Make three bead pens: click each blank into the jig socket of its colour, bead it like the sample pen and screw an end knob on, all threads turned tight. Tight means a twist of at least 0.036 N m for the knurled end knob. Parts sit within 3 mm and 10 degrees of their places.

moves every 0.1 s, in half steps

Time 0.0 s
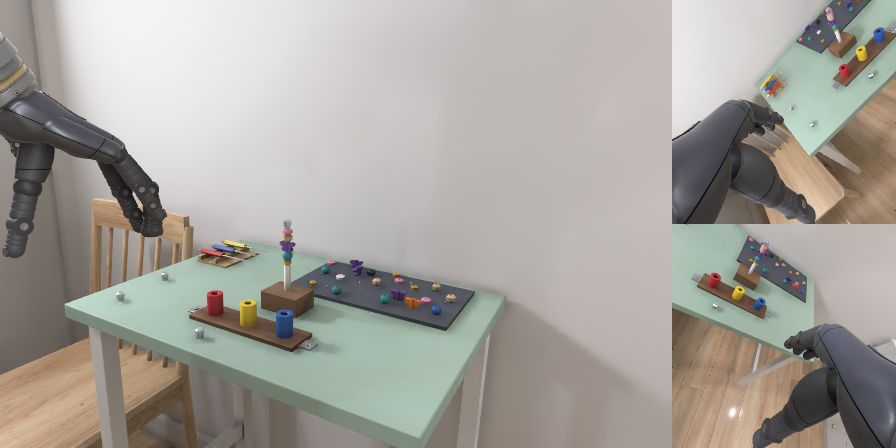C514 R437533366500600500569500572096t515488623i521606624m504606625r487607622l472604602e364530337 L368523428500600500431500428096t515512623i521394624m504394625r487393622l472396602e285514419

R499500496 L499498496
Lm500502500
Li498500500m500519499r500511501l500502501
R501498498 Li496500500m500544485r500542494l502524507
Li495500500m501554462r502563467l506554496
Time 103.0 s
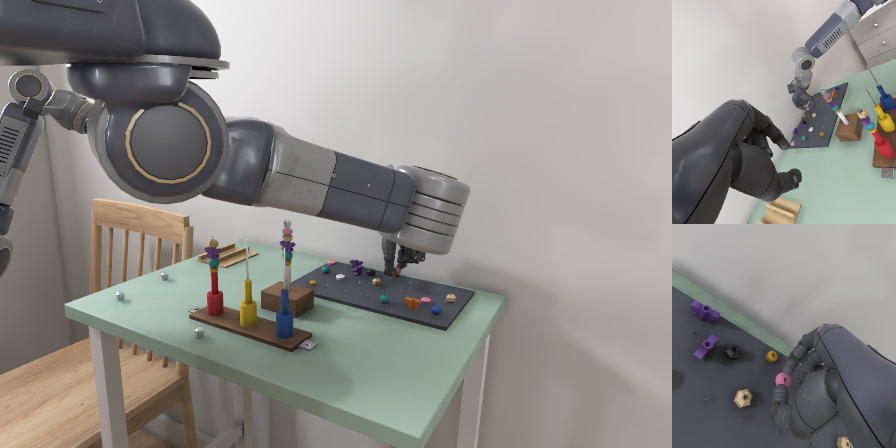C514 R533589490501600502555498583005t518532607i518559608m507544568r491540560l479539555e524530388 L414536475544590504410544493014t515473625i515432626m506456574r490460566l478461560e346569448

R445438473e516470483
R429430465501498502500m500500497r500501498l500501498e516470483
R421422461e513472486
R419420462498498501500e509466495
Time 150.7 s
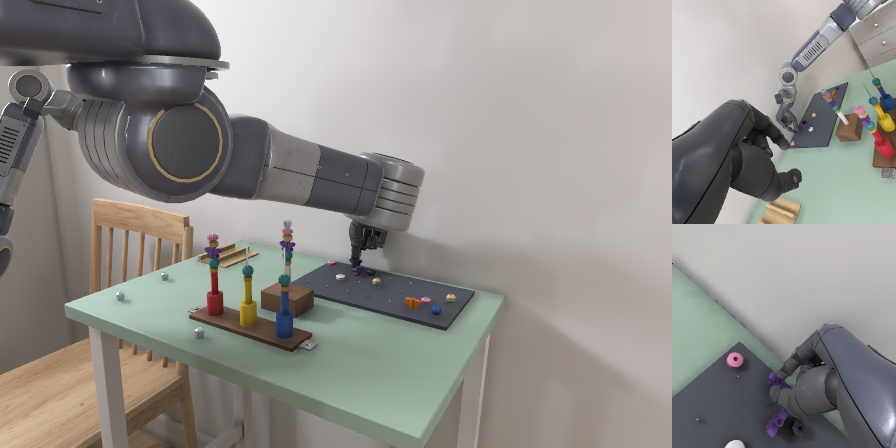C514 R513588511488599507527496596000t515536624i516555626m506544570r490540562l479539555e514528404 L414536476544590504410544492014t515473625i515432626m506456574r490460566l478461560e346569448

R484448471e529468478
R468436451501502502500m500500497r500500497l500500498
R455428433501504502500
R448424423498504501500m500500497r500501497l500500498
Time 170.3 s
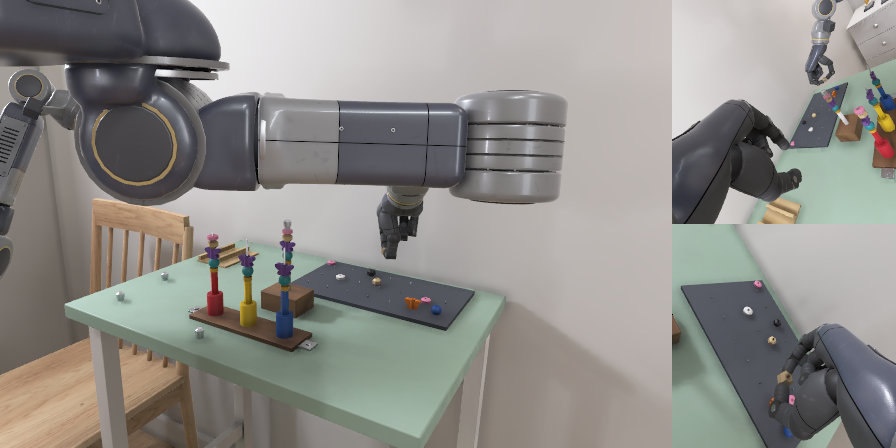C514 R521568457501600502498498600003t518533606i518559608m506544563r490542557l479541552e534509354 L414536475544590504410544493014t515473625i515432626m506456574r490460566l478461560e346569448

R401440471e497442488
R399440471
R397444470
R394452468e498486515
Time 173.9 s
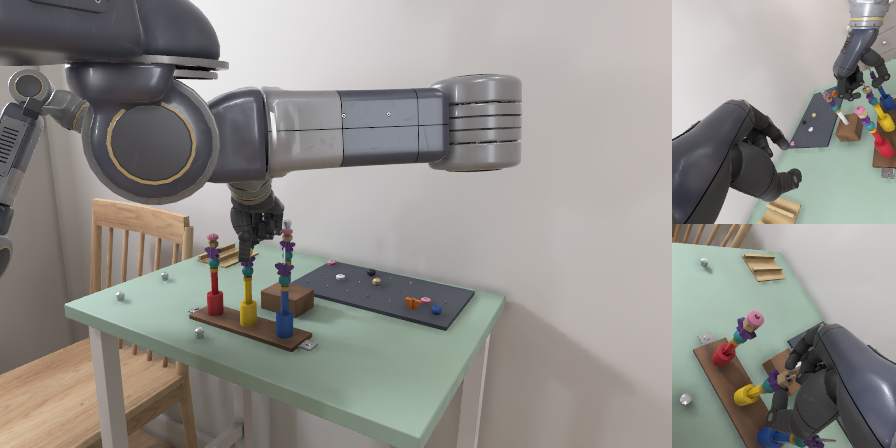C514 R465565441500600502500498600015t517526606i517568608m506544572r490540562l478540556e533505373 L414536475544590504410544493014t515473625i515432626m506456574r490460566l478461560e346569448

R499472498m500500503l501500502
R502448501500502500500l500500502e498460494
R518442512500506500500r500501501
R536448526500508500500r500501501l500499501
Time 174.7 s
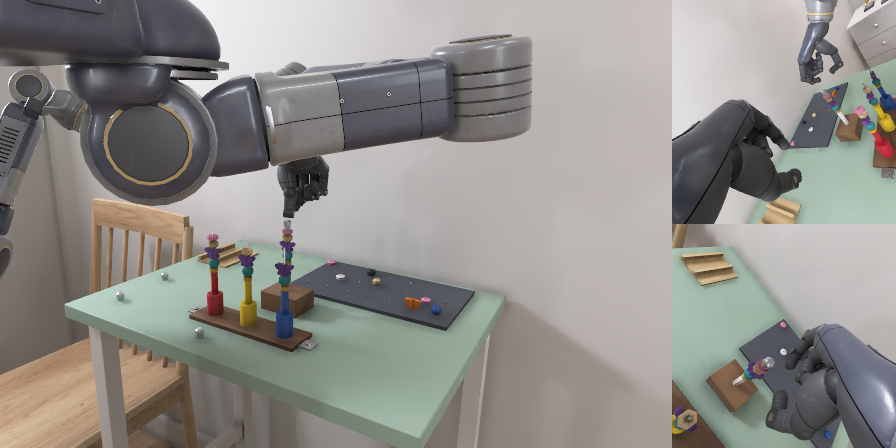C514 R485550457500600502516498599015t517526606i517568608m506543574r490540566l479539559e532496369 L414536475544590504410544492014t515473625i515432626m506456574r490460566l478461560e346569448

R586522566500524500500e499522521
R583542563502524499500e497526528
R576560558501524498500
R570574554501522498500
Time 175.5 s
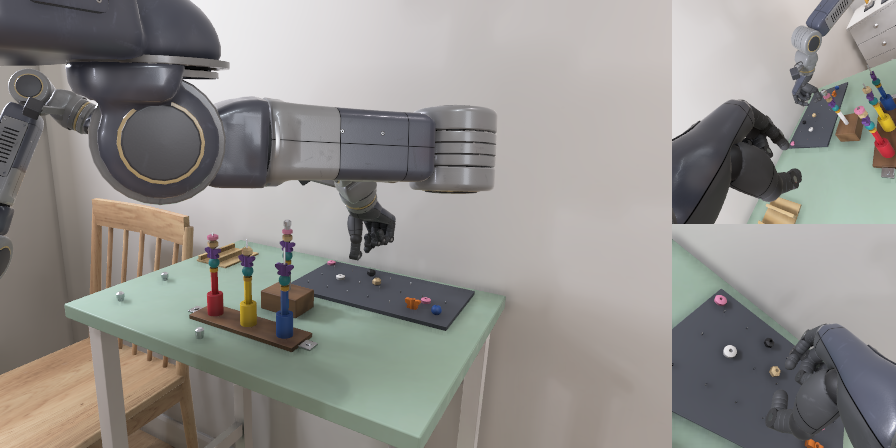C514 R516579481501600501548499588015t517526606i517568608m506543574r490540566l479539559e530512382 L414536475544590504410544493014t515473625i515432626m506456574r490460566l478461560e346569448

R547572535502516499500e483540536
R534554528502512499500e483536529
R516528514501508498500e488524518
R503508503e495510505
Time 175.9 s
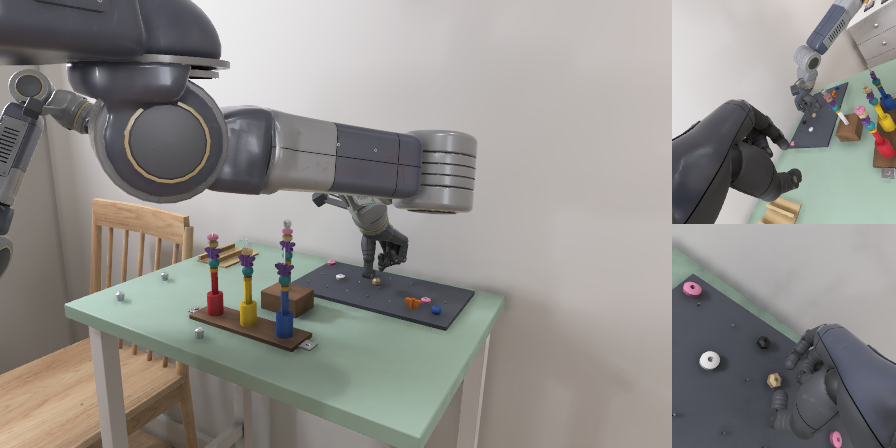C514 R523589486501600501555498584015t517526606i517568608m506543574r490540566l479539559e527520388 L414536476544590504410544493014t515473625i515432626m506456574r490460566l478461560e346569448

Re499500502
hold
hold
R501512502500496500500
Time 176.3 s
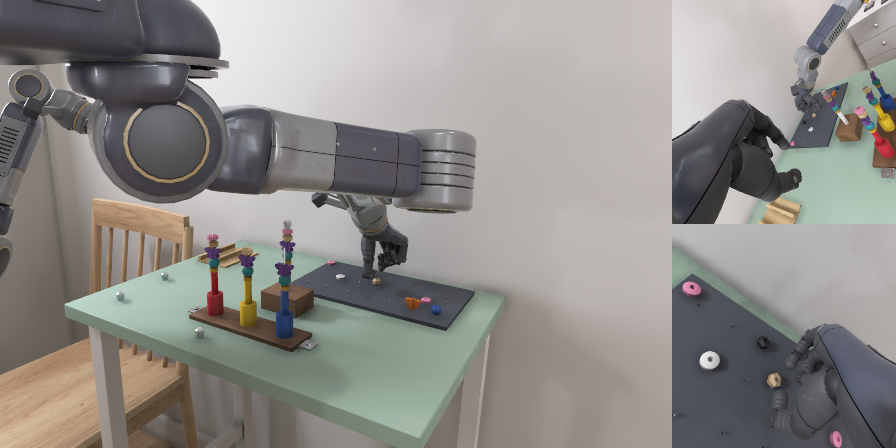C514 R523589486502600502555498584015t517526606i517568608m506543574r490540566l479539559e527519388 L414536475544590504410544493014t515473625i515432626m506456574r490460566l478461560e346569448

R503526505500494500500
R503528503
R500524500500498500500
R499514498
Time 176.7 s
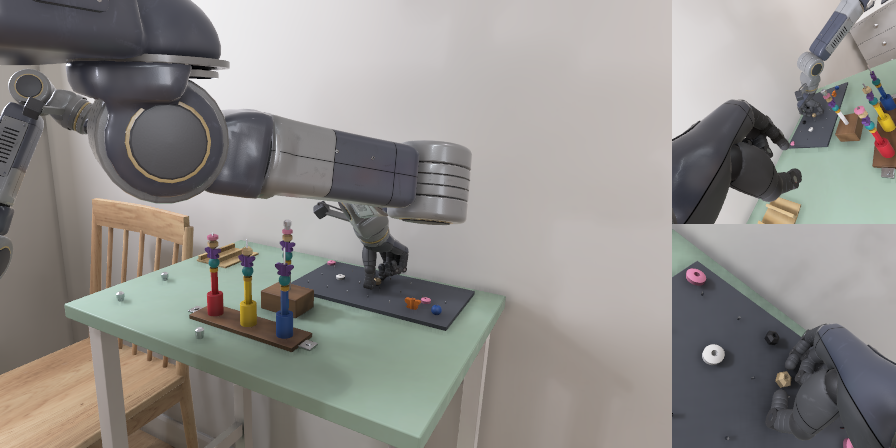C514 R523595487501600501552498585015t517526606i517568608m506543574r490540566l479539559e526523389 L414536476544590504410544493014t515473625i515432626m506456574r490460566l478461560e346569448

hold
hold
Rt501504500i501496500
Rt501505500i501495500
Ri500495500
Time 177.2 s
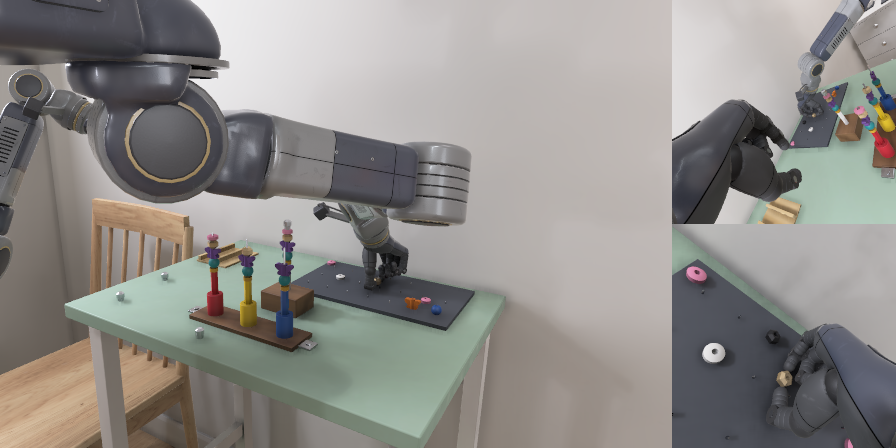C514 R523595487501600501552498585009t518530606i518564608m506543574r490540566l479539559e526523389 L414536475544590504410544493014t515473625i515432626m506456574r490460566l478461560e346569448

Rt500502500i500495500
Rt500501500i501495500
Rt500502500i501495500
Rt500501500i500499500
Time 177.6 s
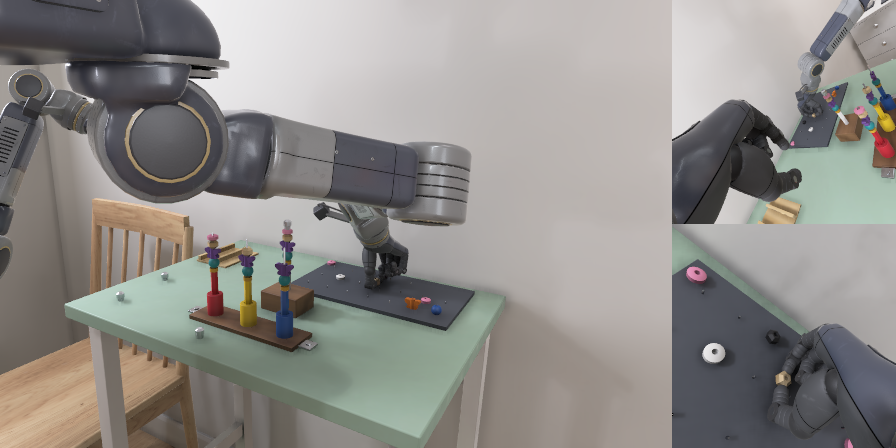C514 R523595487501600501552498585005t518531606i519559608m506543574r490540566l479539559e526523389 L414536475544590504410544493014t515473625i515432626m506456574r490460566l478461560e346569448

Rt500501499i500498499r500500499
Rt500503498i500496497m500500497r500500497l500500498
Rt501505498i501494497
R498496499i501495497m500500497r500500497l501500497
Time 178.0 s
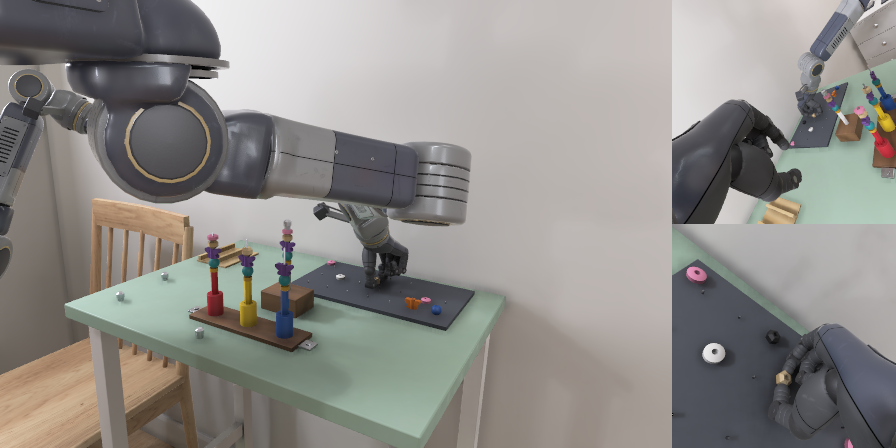C514 R523595487501600501552498585004t518532606i518559607m506543571r490540564l479539558e526523389 L414536475544590504410544493014t515473625i515432626m506456574r490460566l478461560e346569448

R497478497t500505498i501493497m500500497r500500497
R493460489502498499500m500500497r500500497l501501498e510478489
R480452470502492499500t500505498m500500497r500500497l500500498e517468477
R464452450500486500500m500500497r500500497l500500498
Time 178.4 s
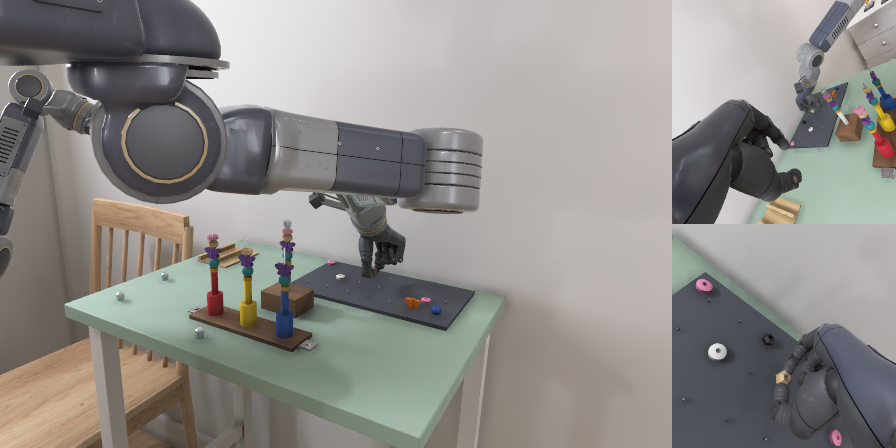C514 R521588485502600502550497587003t518533606i518559608m506543568r490540561l479540555e528519386 L414536476544590504410544492014t515473625i515432626m506456574r490460566l478461560e346569448

R448448431501480502500
R441444420501478502500m500500497r500501498l500501498e524466434
R438442415498476501500e520458435
R436444416498476501500e515460438
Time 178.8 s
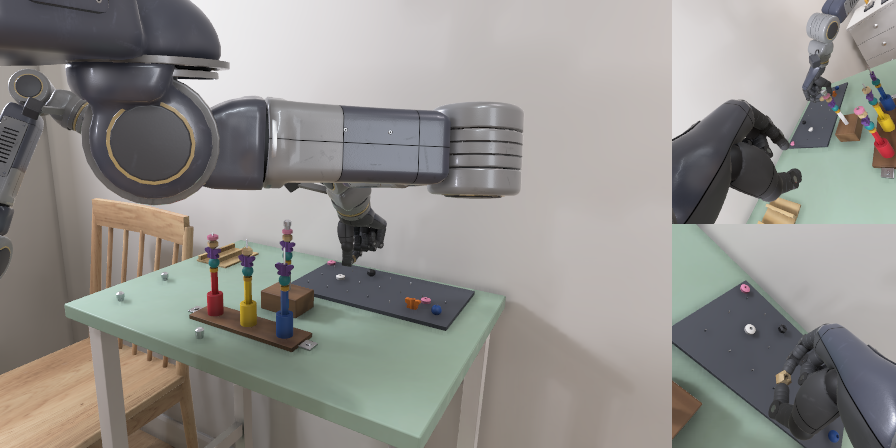C514 R507575466501600503534497594003t518533606i518559608m506543564r490541558l479541552e533511372 L414536475544590504410544493014t515473625i515432626m506456574r490460566l478461560e346569448

R437444418498476501500m500501498r499501498l500501498e509462440
R436444416498476501500e505460441
R436442416498476501500e501462442
R436444416498476501500m500501500r500502499e499462440
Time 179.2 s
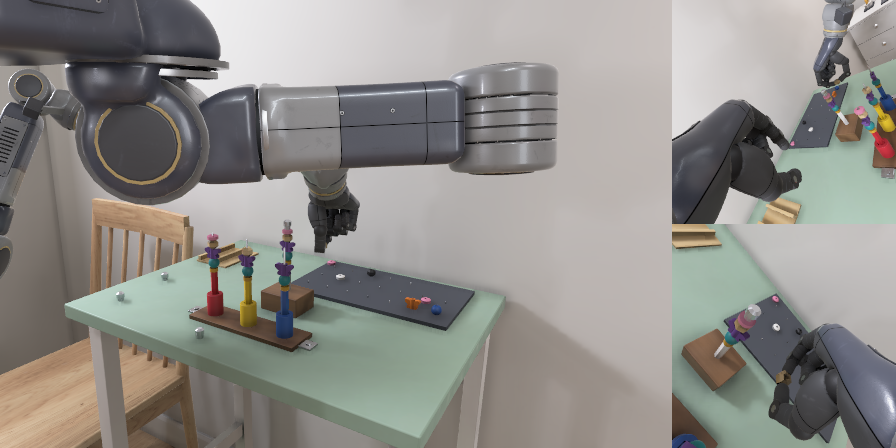C514 R494563448501600503517497599004t518533606i518559608m506545563r490542556l478542551e534503358 L414536475544590504410544493014t515473625i515432626m506456574r490460566l478461560e346569448

R437448418498474501500e495462441
R440452421499474502500e490464440
R450464437499482502500e491472453
R465478454500490500500
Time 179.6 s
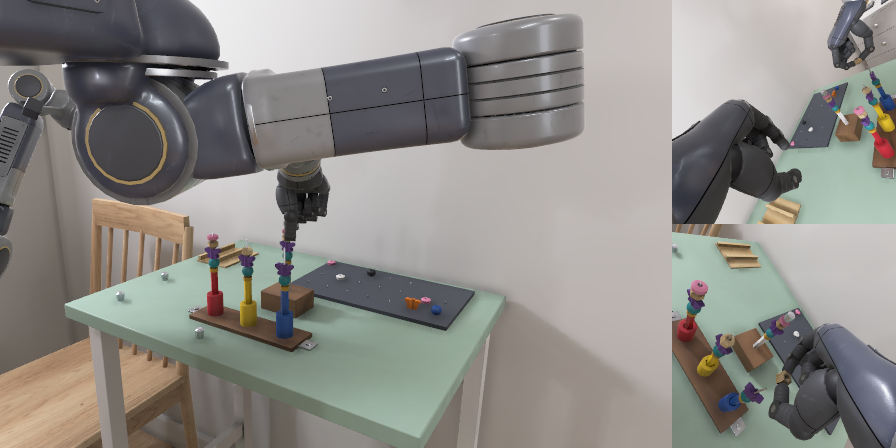C514 R482554433500600503502497600004t518533606i518559608m506545563r490543555l478542551e532496346 L414536475544590504410544493014t515473625i515432626m506456574r490460566l478461560e346569448

R481490476
R494496491
hold
hold
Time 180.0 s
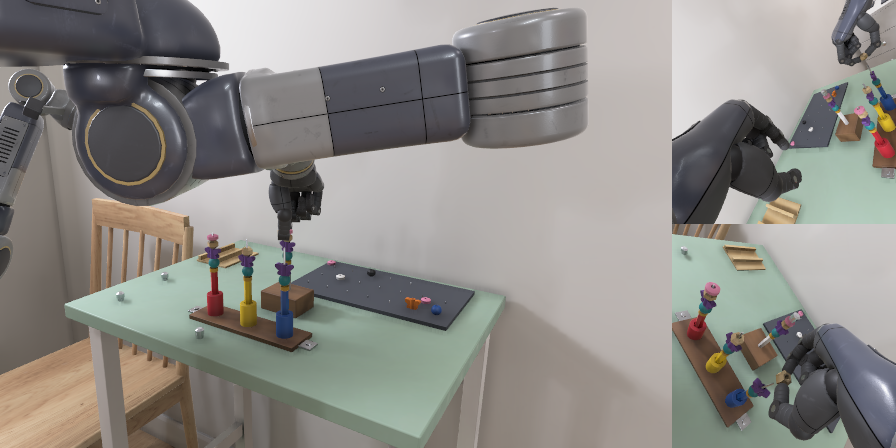C514 R481553431500600502501498600004t518533606i518559608m506545563r490543555l478542551e532495344 L414536476544590504410544493014t515473625i515432626m506456574r490460566l478461560e346569448

R500514500
R501528502
R500530500
R499528498
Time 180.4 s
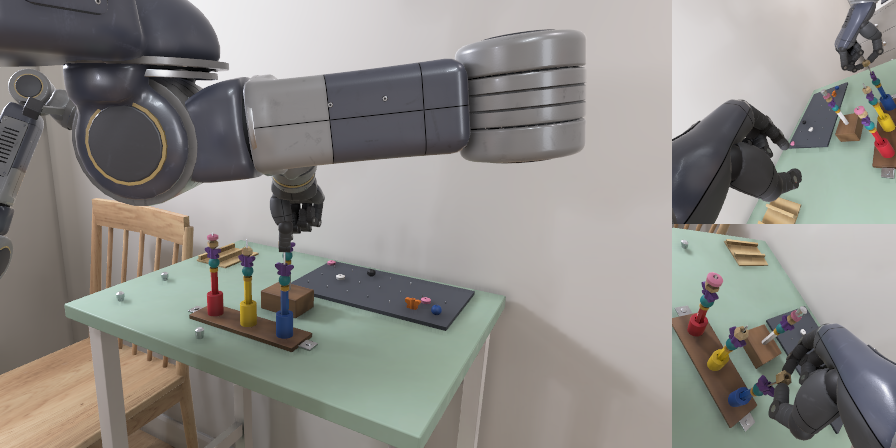C514 R481559432500600502501498600004t518533606i518559608m506545563r490543555l478542551e533498345 L414536475544590504410544493014t515473625i515432626m506456574r490460566l478461560e346569448

R498530499
R498532499
R499522498
hold
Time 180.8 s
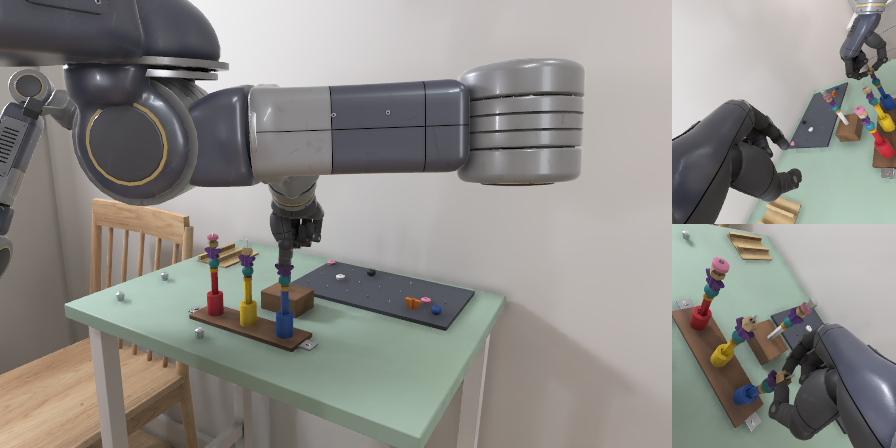C514 R481565432500600502500498600004t518533606i518559608m506545563r490543555l478542551e533503346 L414536475544590504410544493014t515473625i515432626m506456574r490460566l478461560e346569448

hold
hold
Rt500503499i500497499
Rt499500500i500499500
Rt500498500i500501500
